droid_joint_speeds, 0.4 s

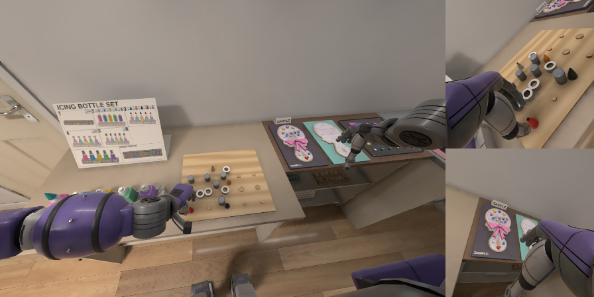R joints 110 104 -111 127 50 -64 62, 332 -450 1062, 0 0 -100, 88 -48 0, 96, tips 15 -12 123, 21 106 124, 4 106 125, -13 107 122. L joints 61 48 -102 129 8 -67 80, 305 79 889, 0 0 -100, -93 36 0, 32, tips 15 -23 125, 24 -70 126, 7 -70 126, -10 -41 66. Torso joints 537. Base. Camera 84 -12 1429, 65 -10 -75, -15 -99 0

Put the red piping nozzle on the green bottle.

[0.00, 0.00, 0.00, 0.00, 0.00, 0.00, 0.00, 0.00, 0.000, 0.000, 0.000, 0.000, 0.000, 0.000, 0.000, 0.000, 0.000, 0.000, 0.000, 0.000, -0.16, -0.06, -0.02, -0.22, -0.17, 0.14, 0.04, 0.67, 0.000, 0.000, 0.000, 0.000, 0.000, 0.000, 0.000, 0.000, 0.000, 0.000, 0.000, 0.000, 0.000, 0.000, 0.000, 0.000]
